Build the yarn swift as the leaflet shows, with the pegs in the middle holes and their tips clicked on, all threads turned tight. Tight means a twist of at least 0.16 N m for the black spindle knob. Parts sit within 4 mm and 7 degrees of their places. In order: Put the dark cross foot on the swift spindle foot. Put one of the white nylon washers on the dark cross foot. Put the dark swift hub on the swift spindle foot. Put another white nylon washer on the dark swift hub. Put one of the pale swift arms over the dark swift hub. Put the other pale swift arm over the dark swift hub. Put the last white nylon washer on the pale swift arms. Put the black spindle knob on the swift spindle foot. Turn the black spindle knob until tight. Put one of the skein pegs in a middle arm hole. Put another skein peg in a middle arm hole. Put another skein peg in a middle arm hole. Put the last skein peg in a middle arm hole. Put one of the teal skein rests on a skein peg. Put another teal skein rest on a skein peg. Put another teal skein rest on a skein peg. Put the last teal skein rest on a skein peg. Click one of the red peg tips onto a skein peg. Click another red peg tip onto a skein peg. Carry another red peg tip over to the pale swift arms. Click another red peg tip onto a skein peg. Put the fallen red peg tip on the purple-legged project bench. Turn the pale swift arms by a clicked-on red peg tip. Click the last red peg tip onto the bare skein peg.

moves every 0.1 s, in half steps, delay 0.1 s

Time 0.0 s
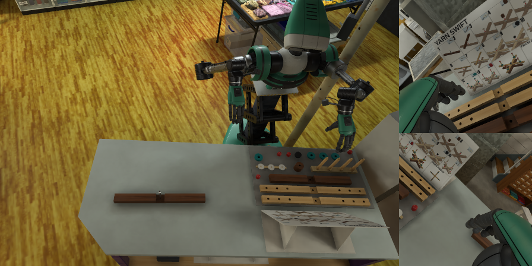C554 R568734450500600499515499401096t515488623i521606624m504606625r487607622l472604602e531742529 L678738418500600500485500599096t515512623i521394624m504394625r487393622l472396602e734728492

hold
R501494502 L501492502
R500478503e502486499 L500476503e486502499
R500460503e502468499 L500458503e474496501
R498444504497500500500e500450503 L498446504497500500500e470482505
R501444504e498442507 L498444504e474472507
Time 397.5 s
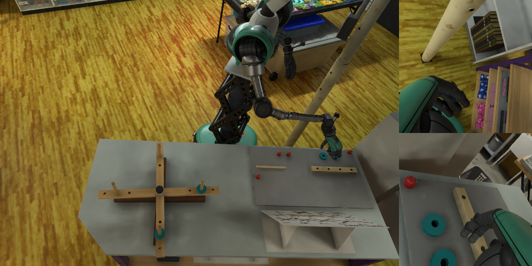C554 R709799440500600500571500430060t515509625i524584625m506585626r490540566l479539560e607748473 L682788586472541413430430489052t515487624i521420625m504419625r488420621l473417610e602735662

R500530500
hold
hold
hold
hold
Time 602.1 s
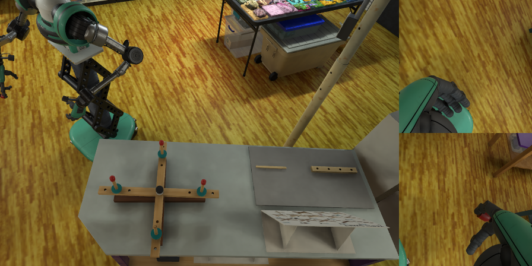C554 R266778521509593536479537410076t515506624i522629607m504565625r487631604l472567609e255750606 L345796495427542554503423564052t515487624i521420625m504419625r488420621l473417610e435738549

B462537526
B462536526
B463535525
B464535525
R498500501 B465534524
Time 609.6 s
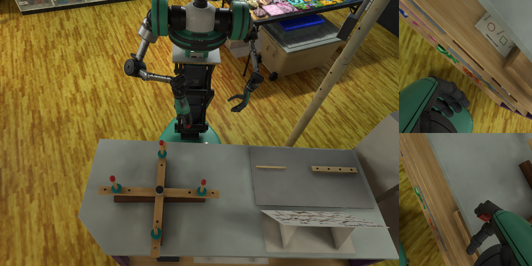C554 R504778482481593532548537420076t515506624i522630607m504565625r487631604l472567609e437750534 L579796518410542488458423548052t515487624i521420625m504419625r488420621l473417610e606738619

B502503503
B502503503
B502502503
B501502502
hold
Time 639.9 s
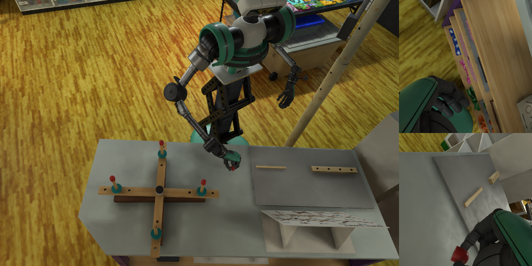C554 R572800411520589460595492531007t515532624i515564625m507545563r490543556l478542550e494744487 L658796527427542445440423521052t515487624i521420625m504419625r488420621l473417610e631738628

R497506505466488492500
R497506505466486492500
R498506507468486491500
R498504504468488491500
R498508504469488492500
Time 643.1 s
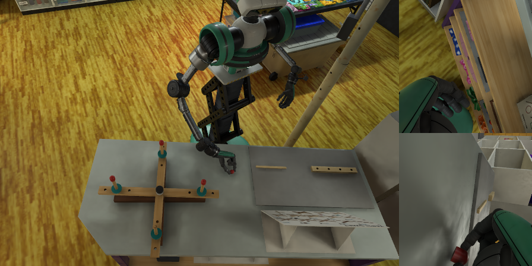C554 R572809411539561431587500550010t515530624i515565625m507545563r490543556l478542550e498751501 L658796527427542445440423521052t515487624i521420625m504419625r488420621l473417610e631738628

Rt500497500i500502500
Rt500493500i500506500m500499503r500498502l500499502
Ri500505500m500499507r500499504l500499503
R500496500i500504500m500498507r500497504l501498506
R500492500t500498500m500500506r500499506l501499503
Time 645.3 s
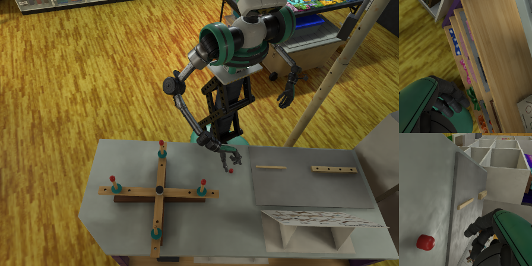C554 R572796411539561431587500550078t515495625i519598626m504577623r490540566l479539560e492747500 L658796527427542445440423521052t515487624i521420625m504419625r488420621l473417610e631738628

Rm502519500
hold
hold
R500468500t500507501i500497501m500497500
R500434500503504500500t500513501i500492501m500490500
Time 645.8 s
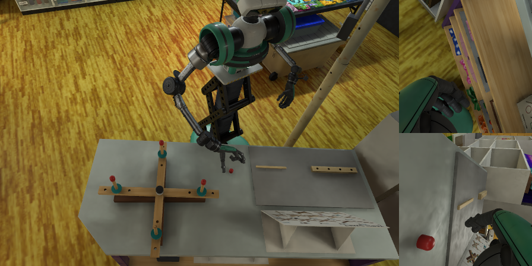C554 R572796412539561431587500550096t515488623i523606624m506606625r490540566l479539560e491747500 L658796527427542445440423521052t515487624i521420625m504419625r488420621l473417610e631738628

R491412502514516498500t500516501i500488501m500488500
R483414507527530497500t500514500i500487500m500488500
R477422510537542497500t500513500i500489500m500488500
R477432510543548497500t500514500i500488500m500488500
R475438508544552496500t500512500i500488500m500488500
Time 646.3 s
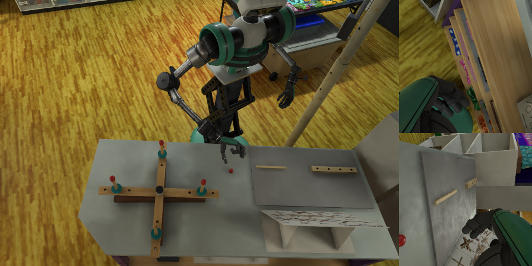C554 R569777413528572436594493532069t515507624i523590625m506591625r490540566l479539560e483739500 L658796527427542445440423521052t515487624i521420625m504419625r488420621l473417610e631738628

R474440507544552496500t500505500i500488500m500488500
R473440508544552496500t500503500i500495500m500495500
R473440508546550497500t500502500i500495500m500495500
R473440508547550496500i500499500m500499500
R471442507544550496500t501506499i500496499m500496499r500500498l500501498
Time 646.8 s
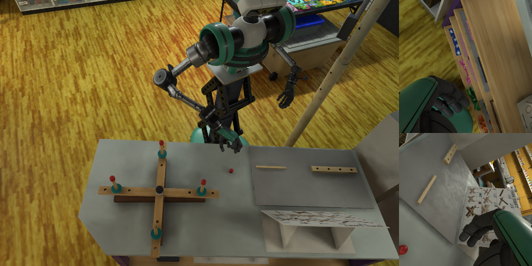C554 R560761416505593465597487479043t515518624i523576625m506576625r490540566l479539560e480735497 L658796527427542445440423521052t515487624i521420625m504419625r488420621l473417610e631738628

R471444507543550497500t500499500i500499500m500499500r499500500l500501500
R473448505540546497500t500504500i500497500m500497500r500500499
R480460504533536498500t500498501i500500501m500500501r500500501l500499501
R487474503523524499500
R493488501511512501500m500501500
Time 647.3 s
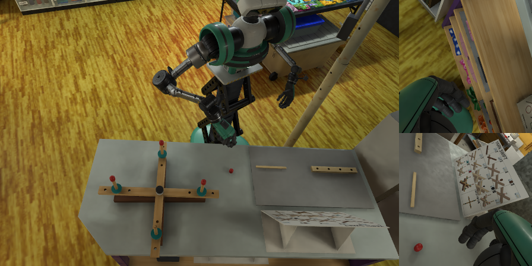C554 R554749419500600497582498442038t515521624i523573626m506574625r490540566l479539559e480732490 L658796527427542445440423521052t515487624i521420625m504419625r488420621l473417610e631738628

Rt500499500
hold
hold
B499498499
B497494498
R498498501 B494487495
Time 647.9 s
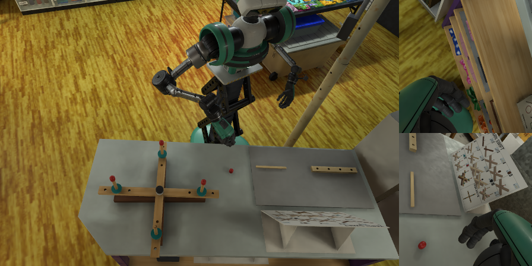C554 R553748419500600500580500440040t515519625i523574626m506574625r490540566l478539559e479731490 L657796527427542445440423521052t515487624i521420625m504419625r488420621l473417610e630738628

B490480492
B487474490
R492502499500500497500 B484469488
B482464486
B481461484
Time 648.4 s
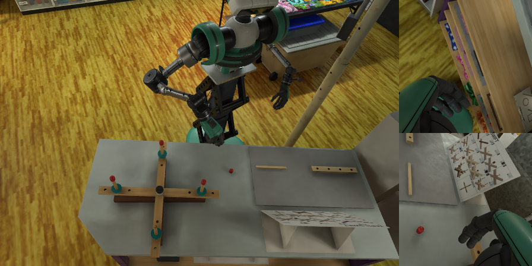C554 R538748419500600500578500437040t515519625i523574626m506574625r490540566l478539559e467731492 L645796524426542448441423523052t515487624i521420625m504419625r488420621l473417610e622738626

B480460484
B479459484
B479459484
B481461484
B482464486
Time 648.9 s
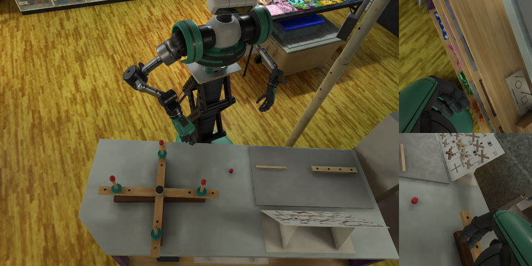C554 R507748420500600500574499433040t515519625i523574626m506574625r490540566l478539559e441731497 L621796518423542452442423526052t515487624i521420625m504419625r488420621l473417610e603738621

B484468488
B487473490
B490479491
B493486494
B496493497
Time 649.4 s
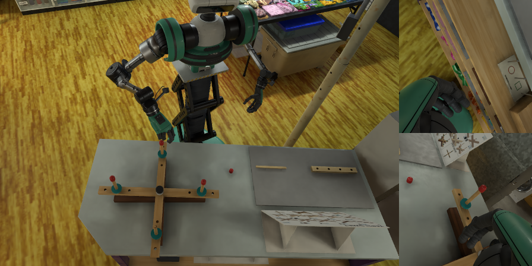C554 R484748422501600499571499430040t515519625i523574626m506574625r490540566l478539559e422731501 L602796515421542455443423529052t515487624i521420625m504419625r488420621l473417610e589738619

hold
hold
hold
hold
hold
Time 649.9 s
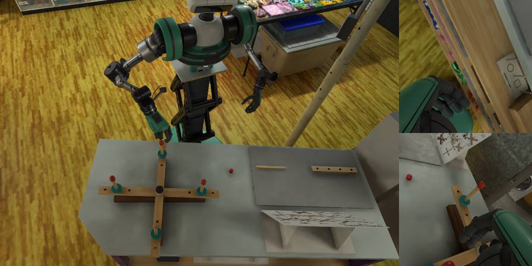C554 R483748422500600499571500430040t515519625i523574626m506574625r490540566l478539559e420731502 L601796515421542455443423529052t515487624i521420625m504419625r488420621l473417610e588738618

hold
hold
hold
R494528500
R485558498
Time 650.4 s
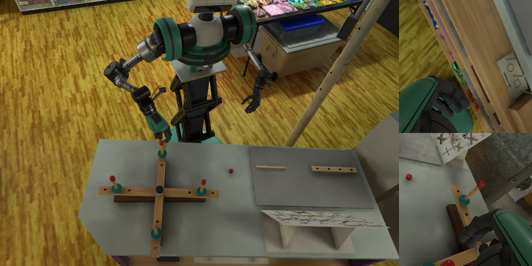C554 R482748422500600499571499430040t515519625i523574626m506574625r490540566l478539559e420732503 L601796515421542456443423529052t515487624i521420625m504419625r488420621l473417610e587738618

R484566500
R492552499
R498530501
R500510500501500502500
hold
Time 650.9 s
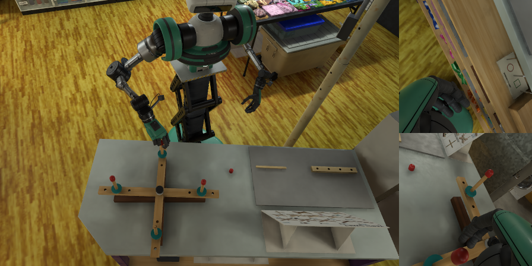C554 R480761422500600500571500430040t515519625i523574626m506574625r490540566l478539559e421735507 L600796515421542456443423529052t515487624i521420625m504419625r488420621l473417610e587738618

R502498499
Rt500503500i500496500m500497500
R500498500t500506500i500493500m500495500
hold
Rt500505500i500493499m500495500
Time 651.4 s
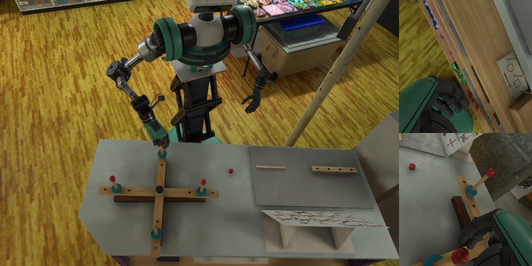C554 R480761422500600500571500430035t515522625i523571626m506572625r490540566l478539559e421735507 L600796515421542456443423529052t515487624i521420625m504419625r488420621l473417610e588738618

R500500500t500505500i500493499m500495500
Ri500494500m500495500
Rt500505500i500496500m500495500
Rt500505500i500496500m500495500
Rt500505500i500494500m500495500
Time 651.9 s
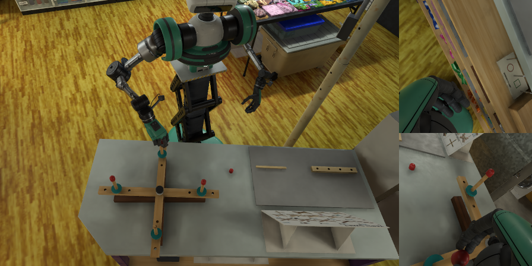C554 R480761422500600500571500430019t515529625i523561626m506564625r490540566l478539559e421735507 L601796515421542456443423529052t515487624i521420625m504419625r488420621l473417610e587738618

Rt500499500i500499500m500495500
Rt500505498i500498499m500499499
Rt501513496i499496498m500497498r500500498l500501498
Rt502519494i499493497m500495497r500500497l501500497
Rt501514496i499494498m500495498l501501497
